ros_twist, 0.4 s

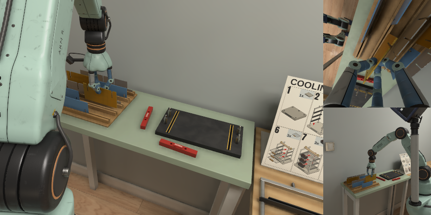R 443 169 77, 1 0 -100, 100 -4 1, 0, tips 0 -8 146, 4 5 145, -6 5 145. Base. Camera -199 -252 528, 79 22 -57, 32 -94 8

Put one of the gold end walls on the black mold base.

twist: {linear: {x: 0.015, y: -0.170, z: 0.090}, angular: {x: 0.03, y: 0.01, z: -0.51}}
gripper: {position: 0.036}
thumb: {thumb_x: 0.000, thumb_y: 0.000, thumb_z: 0.000}
index: {index_x: 0.000, index_y: 0.000, index_z: 0.000}
middle: {middle_x: 0.000, middle_y: 0.000, middle_z: 0.000}
cmd_vel: {linear: {x: 0.000, y: 0.000}, angular: {z: 0.000}}
